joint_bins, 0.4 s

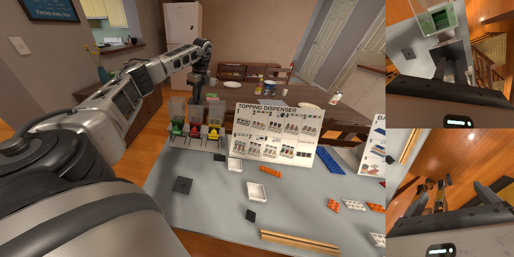R joints 102 79 -96 143 -84 91 -116, 271 -260 260, 0 0 -100, 0 -100 0, 110. L joints 92 51 -77 55 -102 104 98, 530 463 311, -2 9 -100, 100 9 -1, 20. Torso joints 472. Base. Head 45 38. Camera 101 61 578, 56 56 -61, 71 -71 0

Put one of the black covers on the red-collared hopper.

128 128 128 128 128 128 128 255 128 128 128 127 128 128 128 84 128 128 128 128 128 128
